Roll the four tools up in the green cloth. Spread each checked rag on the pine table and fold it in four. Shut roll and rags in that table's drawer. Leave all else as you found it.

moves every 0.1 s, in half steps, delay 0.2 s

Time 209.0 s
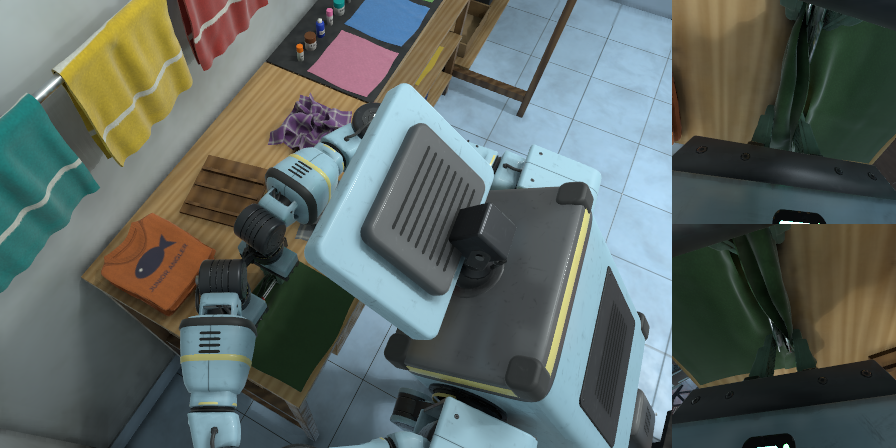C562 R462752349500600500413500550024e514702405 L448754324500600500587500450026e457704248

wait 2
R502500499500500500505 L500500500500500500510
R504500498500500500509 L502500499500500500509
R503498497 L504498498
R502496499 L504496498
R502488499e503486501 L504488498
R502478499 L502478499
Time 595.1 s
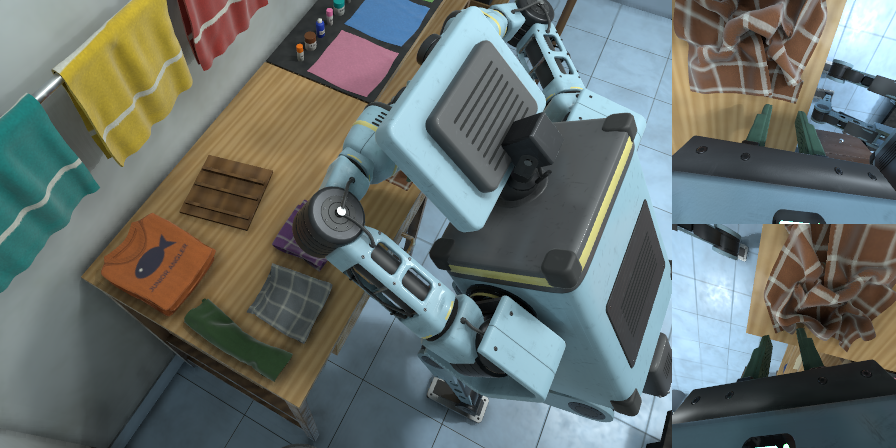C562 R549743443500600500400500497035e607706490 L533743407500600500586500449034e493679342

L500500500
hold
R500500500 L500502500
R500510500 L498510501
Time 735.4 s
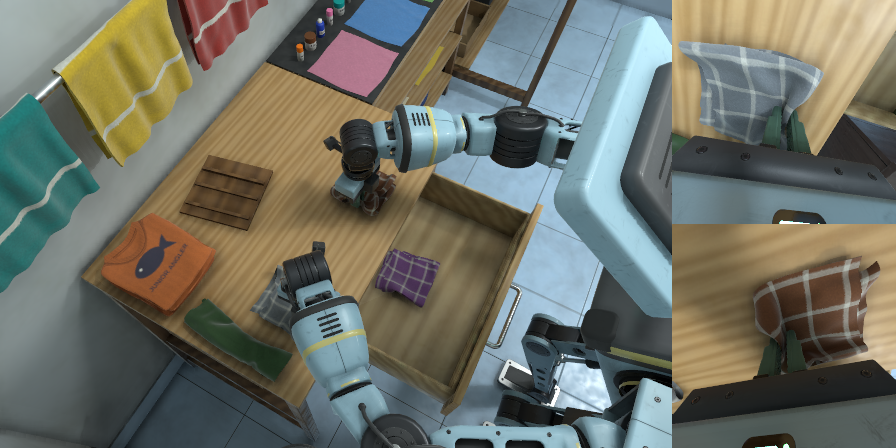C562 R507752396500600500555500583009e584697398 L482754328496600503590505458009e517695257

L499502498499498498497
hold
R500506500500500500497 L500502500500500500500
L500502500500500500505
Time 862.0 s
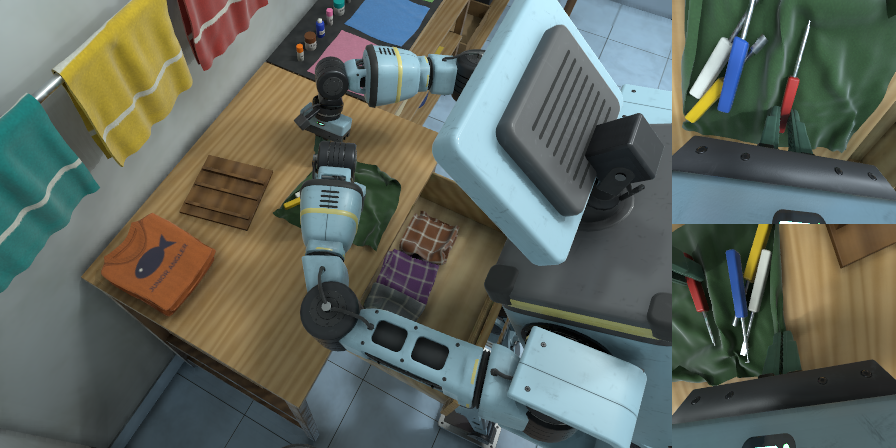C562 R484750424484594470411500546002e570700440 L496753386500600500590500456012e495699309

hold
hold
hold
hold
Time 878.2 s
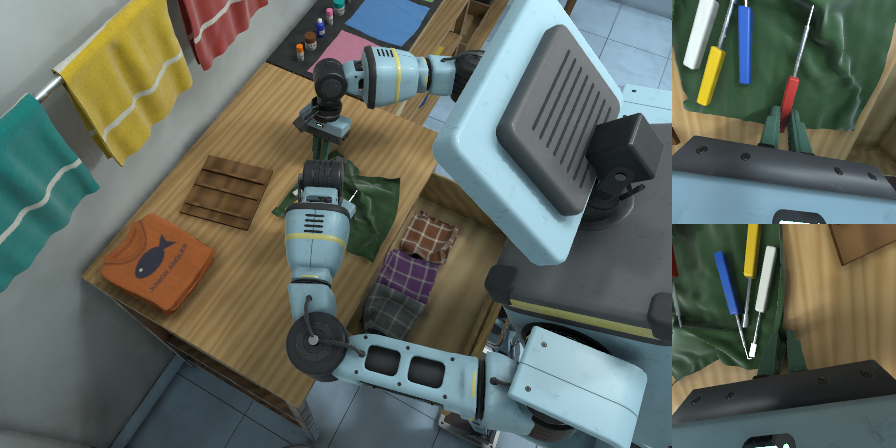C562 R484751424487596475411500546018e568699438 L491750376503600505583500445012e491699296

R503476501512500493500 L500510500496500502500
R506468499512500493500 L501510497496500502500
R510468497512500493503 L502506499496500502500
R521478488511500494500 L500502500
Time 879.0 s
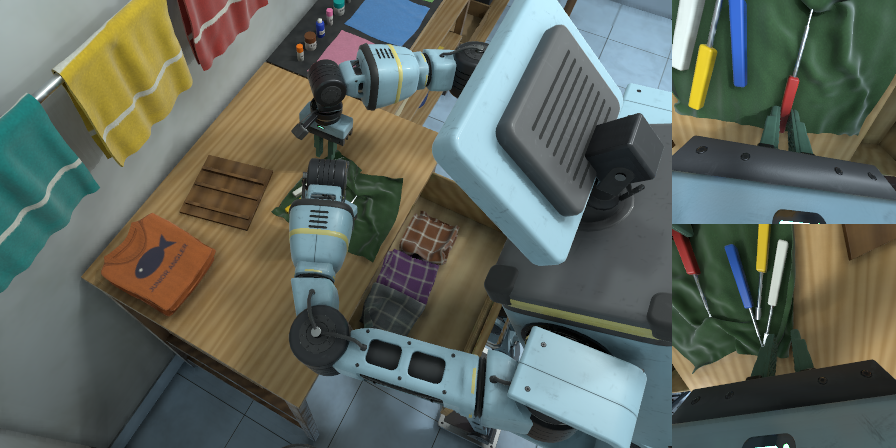C562 R491744421495599491412500547021e570694441 L492753376500600500583500445012e491699299

R571498454506500494500e528500526
R559500461506502494500
R543502470506502494500
R524510478504500495500
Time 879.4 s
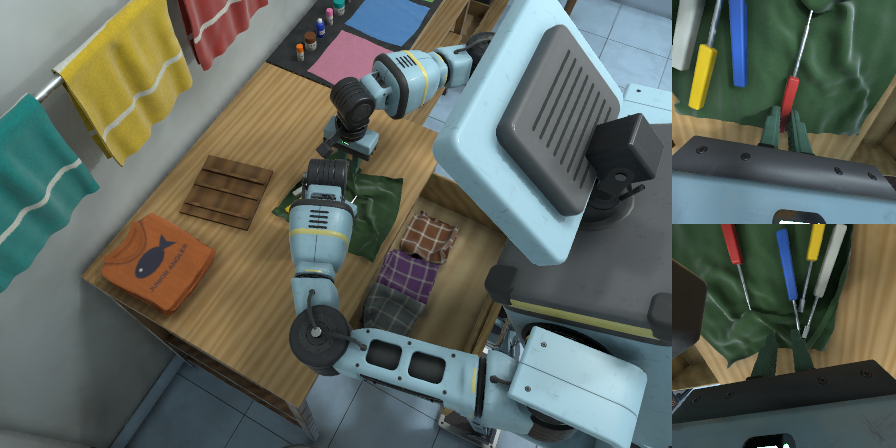C562 R507743411498600498412499548021e576694447 L492753376500600500583500445012e491699299

R509520484
R503532489
R501540490
R501536493
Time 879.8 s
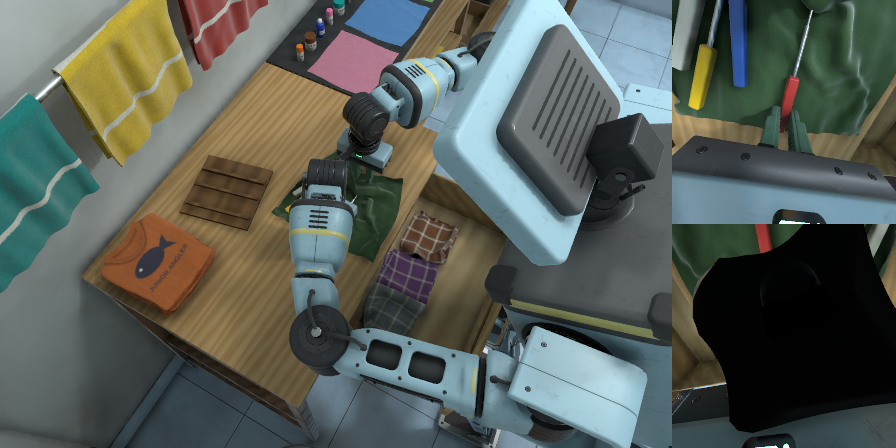C562 R510746407500600501412500548021e576696447 L492753376500600500583500445012e491699299

R500526496
R501514497500500500497
R502504499500500500496
R500504500500500500509
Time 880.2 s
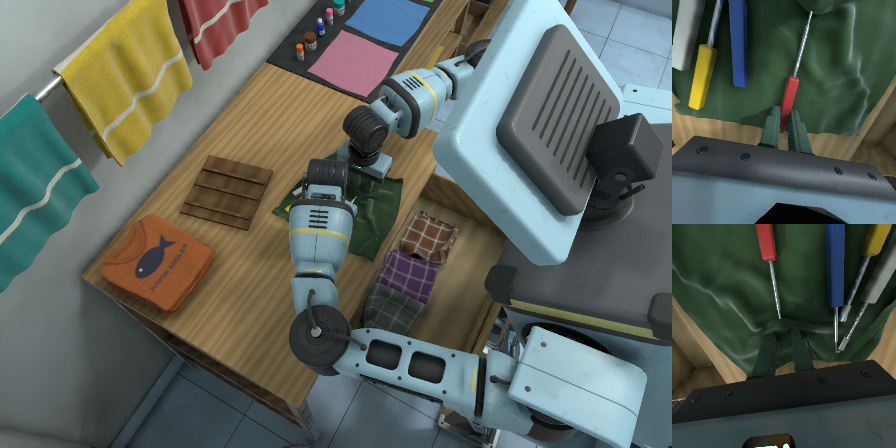C562 R510753406500600500412500548021e576699446 L492753376500600500583500445012e491699299

hold
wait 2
L497500499
L495500496
L493500492
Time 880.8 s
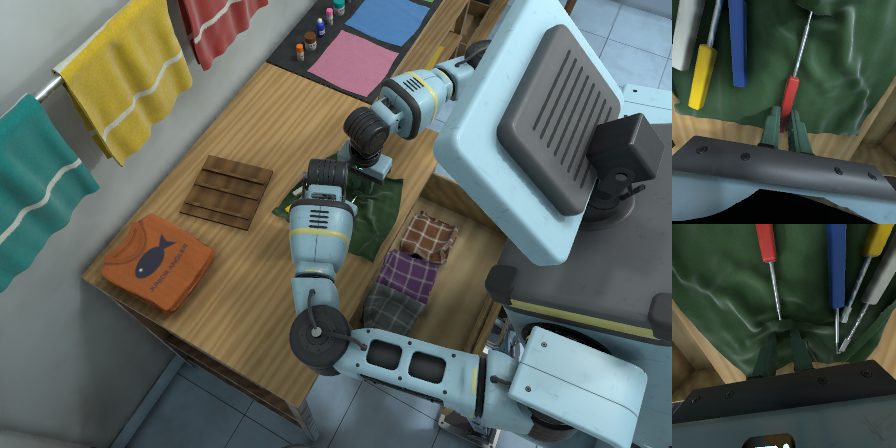C562 R510753406500600501412499548020e576699446 L492753376500600500583500445012e491699299

L493500488
L490500485
L489500483
L490498485
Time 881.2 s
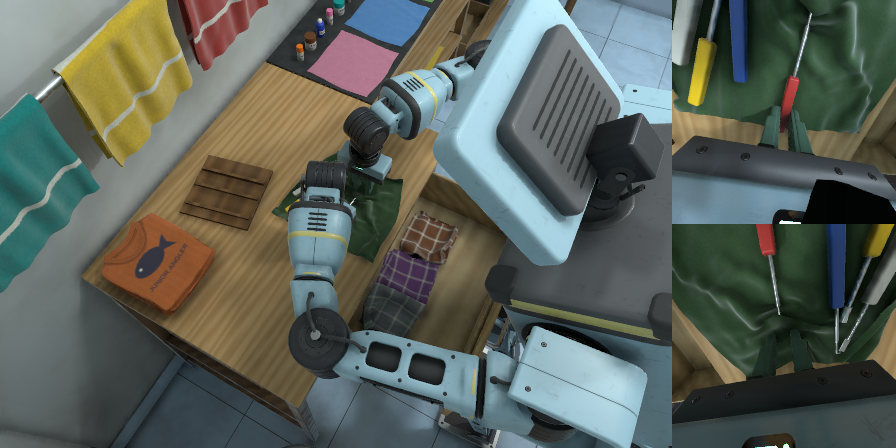C562 R510753405499600500412499548020e576699446 L490753374500600500583500445012e491699296

L490498485
L491500487
L493500492
hold
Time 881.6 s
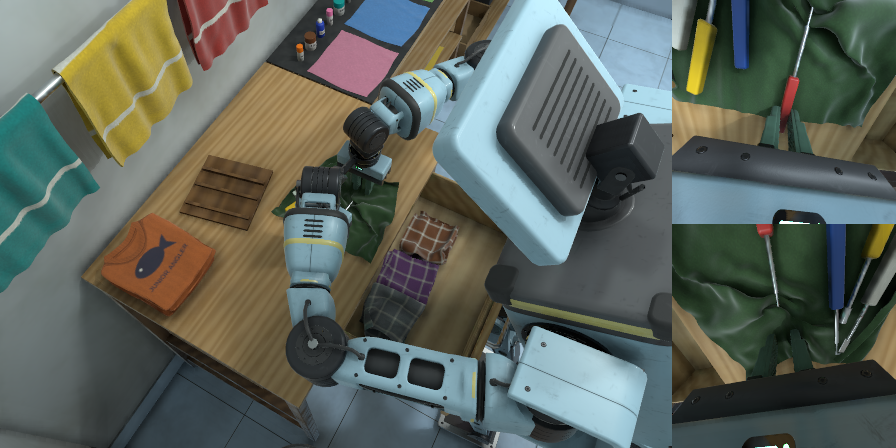C562 R510753405499600500412499548020e576699446 L488753371500600500583500445012e490699293

L499500498
hold
hold
hold
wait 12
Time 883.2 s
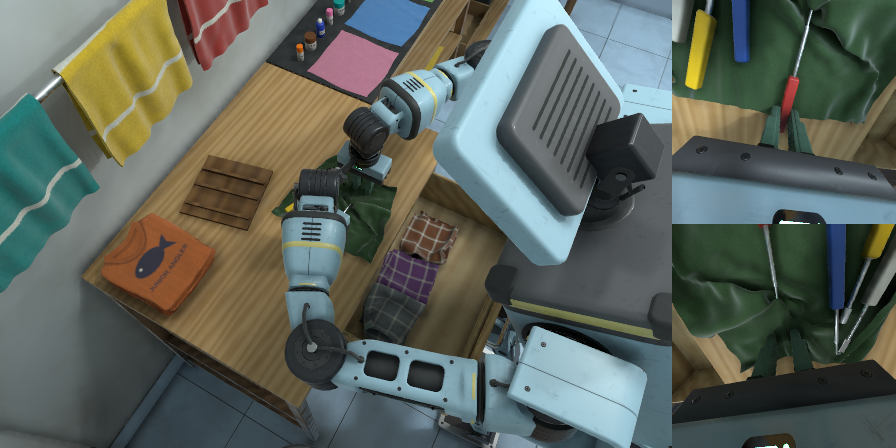C562 R510753405499600500412499548020e576699446 L488753370500600500583500445012e490699293

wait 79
R505504502499500498496
R507504501
R507504501501502497494
R508504498502502499494
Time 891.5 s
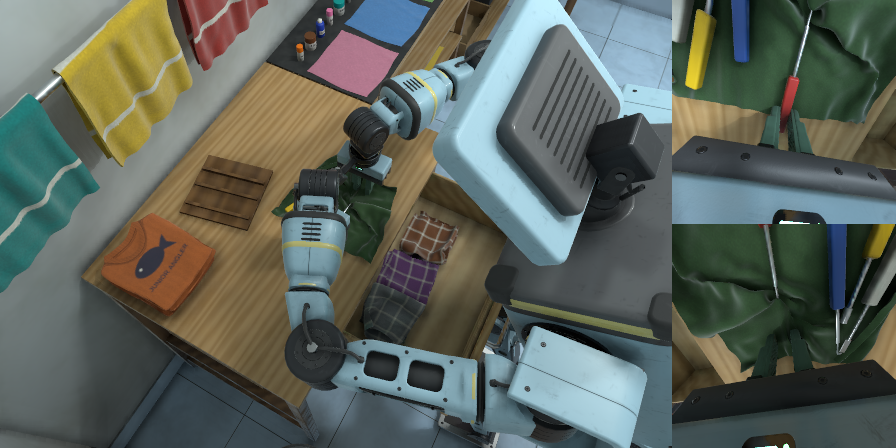C562 R511753405499600500412500547016e576700446 L488753370500600500583500445012e490699293

hold
R507504501499500498497
hold
R504504500
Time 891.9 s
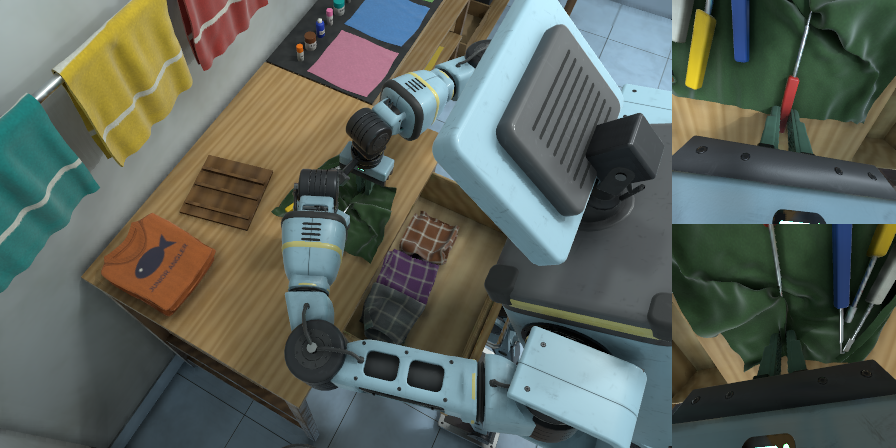C562 R512753404499600500412499548007e577700446 L488753370500600500583500445012e490699293

R504504500502500499497
hold
hold
hold
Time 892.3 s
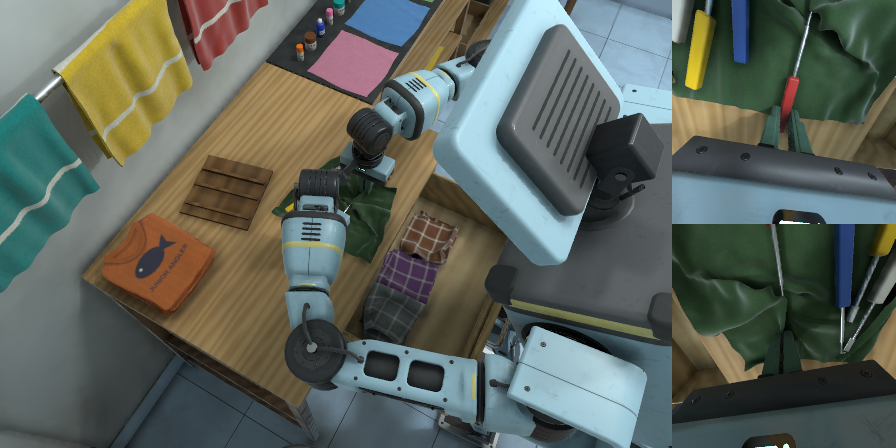C562 R512753404499600500412499548002e577700446 L488753370500600500583500444012e490699293

R504504503501500497497
hold
R503504501
R503504501499500498504
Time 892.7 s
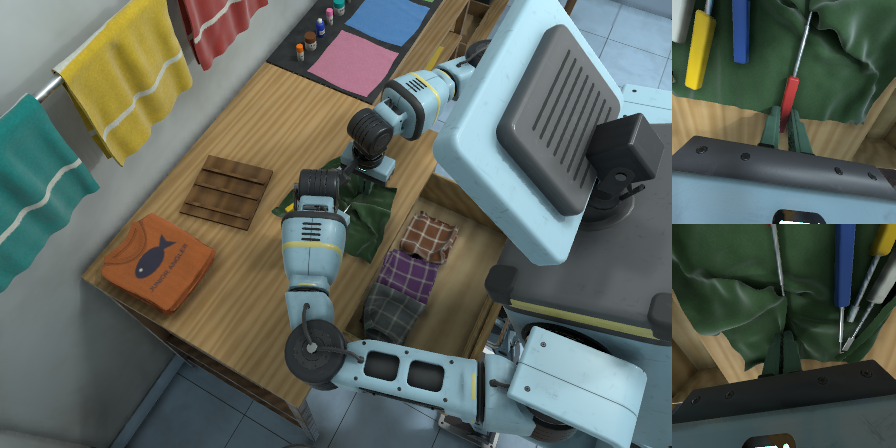C562 R512753404499600500412499548002e577700446 L488753370501600501583500444012e490699293

hold
hold
hold
hold
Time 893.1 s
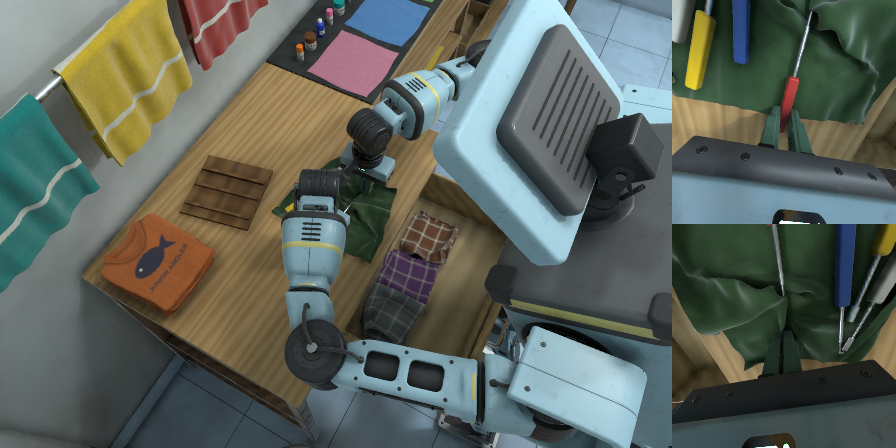C562 R512753404500600500412500548002e577700446 L488753370500600501583500444012e490699293

hold
L496500497494500494496
L495498496491500487500
L494498494487500484500
L496498493488500486500
L496498493498498496500
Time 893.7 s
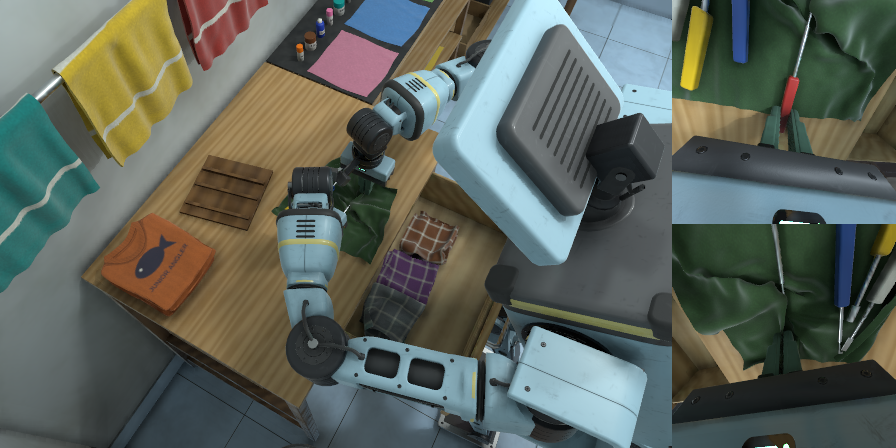C562 R512753404500600500412500548002e577700446 L487753369508600495582490444012e491699296

L496500497508500510500e493492479
L496500497511500517500
L498500496511500517500
L498500496511500517500
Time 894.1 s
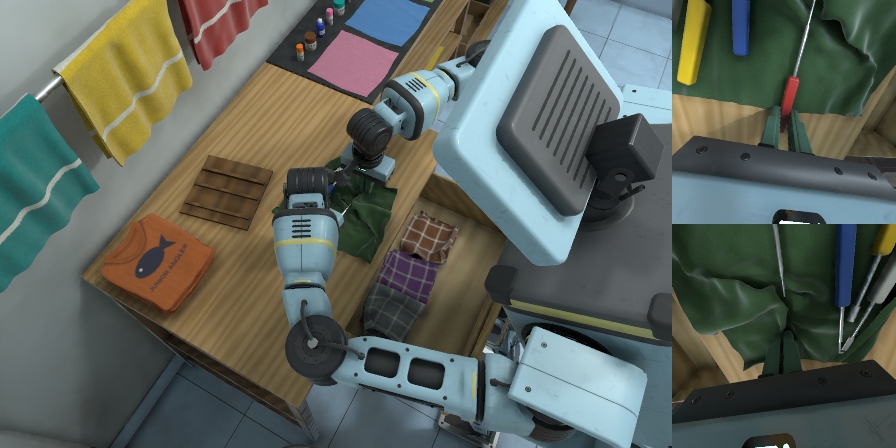C562 R512753404500600500412500548002e577700446 L487753368503600499583497445012e490698293

L498500496511500517500
L497500499511500517500
L497502499508500514500
L499502498501500502500
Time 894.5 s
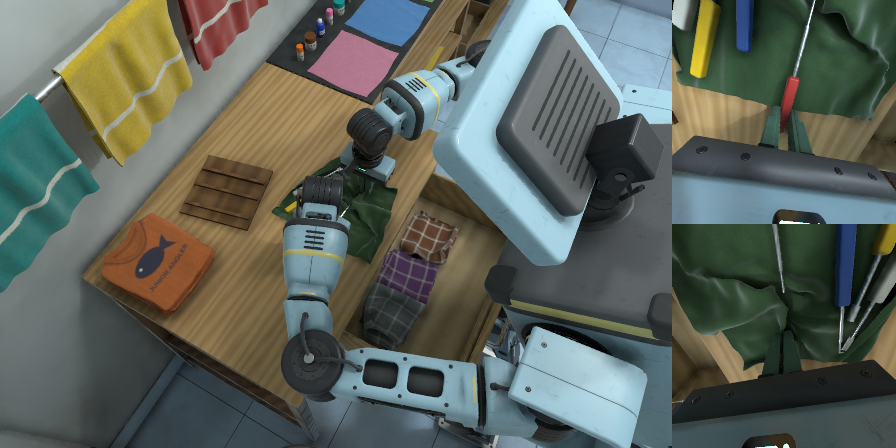C562 R512753404500600500412500548002e577700446 L486753368490599507582512445012e489698287

L501500497494500489500
L499500498489500483500
L498500501489500483500
hold
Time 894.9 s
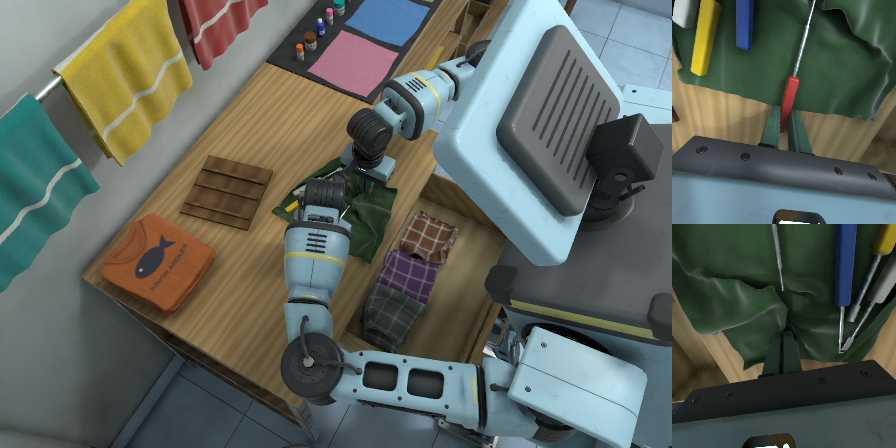C562 R512753404500600500412500548002e577700446 L486753367497600502583503445012e489698288

hold
hold
R504500503500500500506 L499496498502500499506
R505496504 L499492498
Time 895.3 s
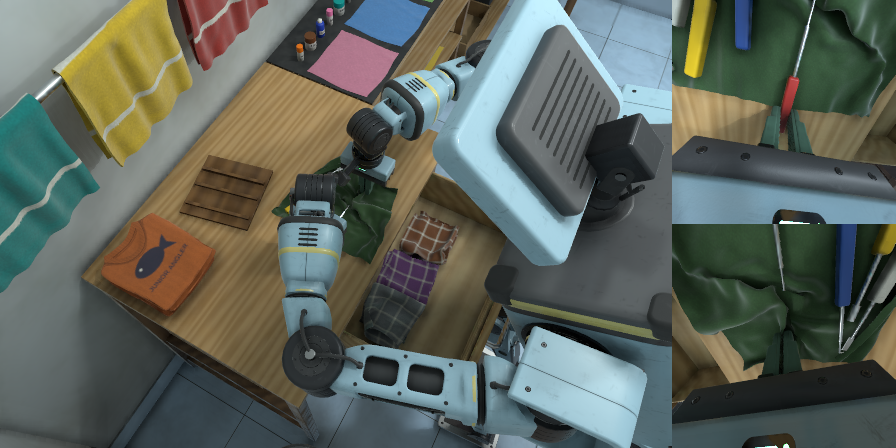C562 R512753404500600500412500548002e577700446 L486753367500600501583500445012e489698290

R505494504 L500488500503498496500
R506492503 L500484500503498496500
R510494506 L499484498504498498500
R515498510502498499500 L500486500504498498500
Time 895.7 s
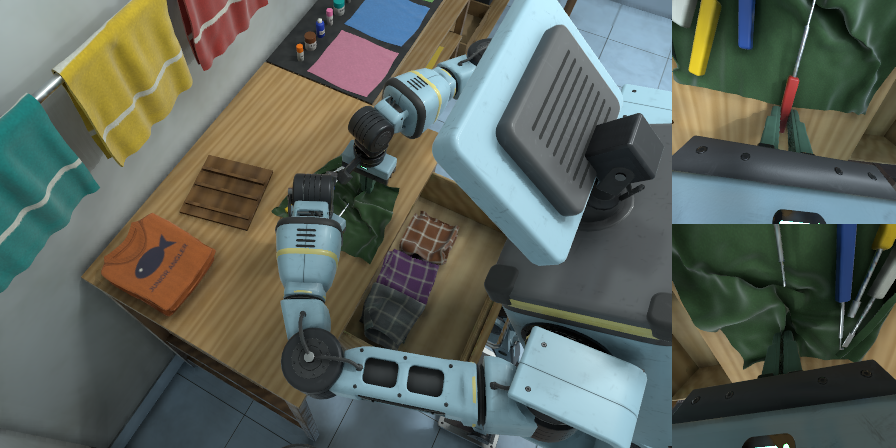C562 R514752405500600500412500548002e578699447 L486750367502600503584500445012e489698289

R520500512 L501488502504498498500
R523502513500498500500e520494516 L502490504502496499500
R525502516 L503492505500494500500
R525500516500498500500 L502494508
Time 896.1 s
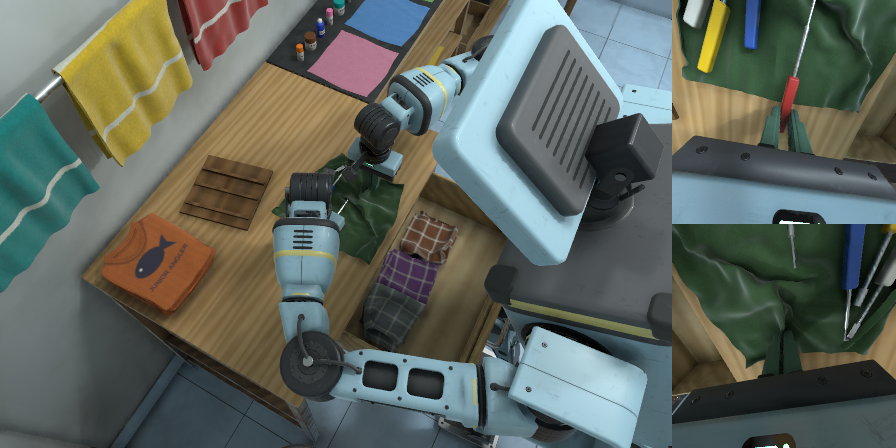C562 R518752408500600500412500547002e581699450 L486748367503600505585500448012e489697288

R524502514 L503494510500496500500
R520500512500498500500 L503494510500496500500
R515500510 L501496506500496500500
R511500508500498500500 L500498504500496500500
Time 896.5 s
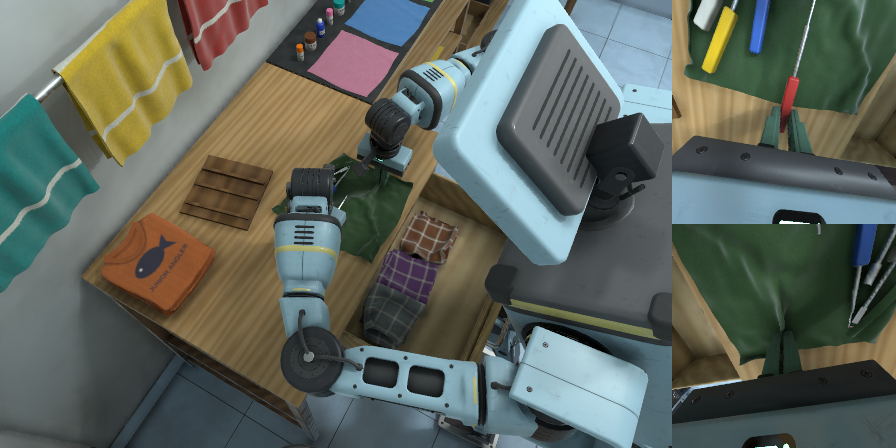C562 R523752411500600500411500546002e586699454 L487746369503600504587500450012e489696290

L499498503500496500500
hold
hold
hold
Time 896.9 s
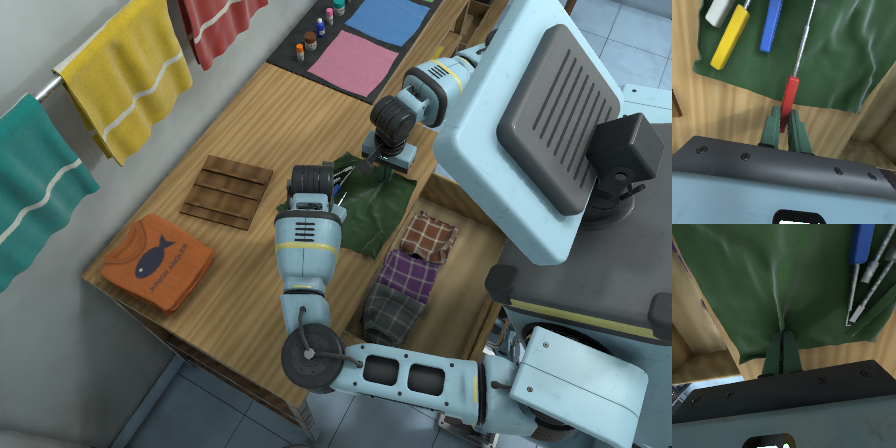C562 R524752412500600500411500545002e588699455 L487746370502600504588500452012e489696291

R500502500500500500510 L505502509500502500500
R500502500500500500520 L509502520
R498502501 L515502535498502501500
R498500501 L518504545
R499492503 L520506549
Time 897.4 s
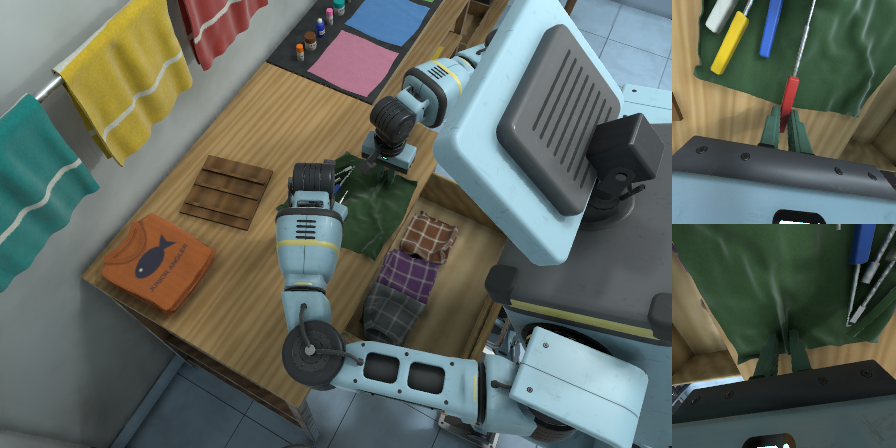C562 R524752412500600500411500545022e587699455 L488746374502600504587500451012e490696295

R498480505 L520506549500502500500e515494549
R499472510 L516506541
R495470516 L512506530499502503500
R484476529 L509510516
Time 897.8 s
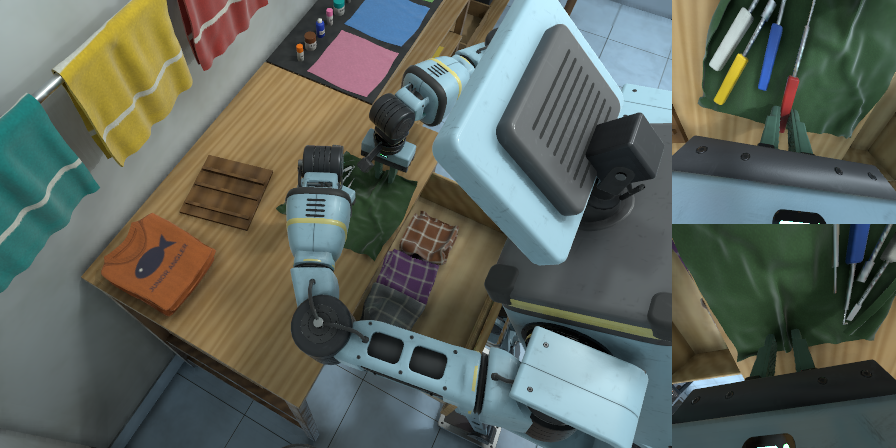C562 R523749413500600500411500545022e588697455 L492748384502600503587500450012e493696306

R471482543500502500500 L505514509498500501500
R460484561500504500500 L502518504498500501500
R453486569500504500497e488482495 L502520504496500502500
R459490559 L501516502
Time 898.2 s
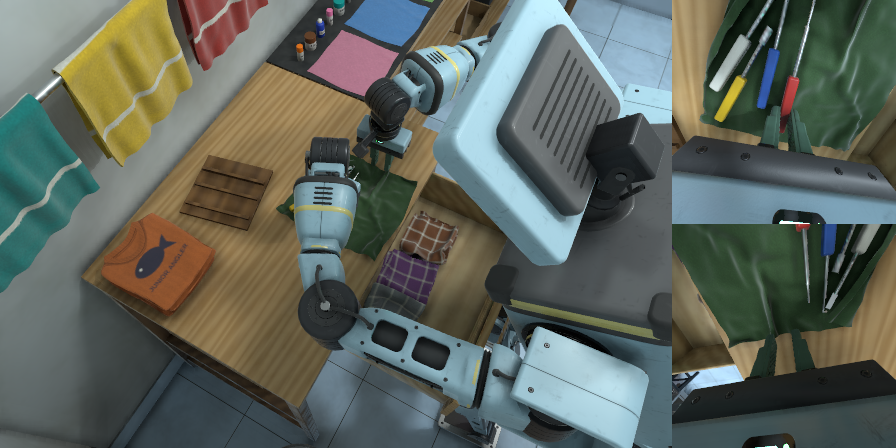C562 R519744420500600500411500546022e587695455 L493750387501600502586500450012e495697309

R469494544500502500500 L500512500498500501500
R484498525
hold
hold
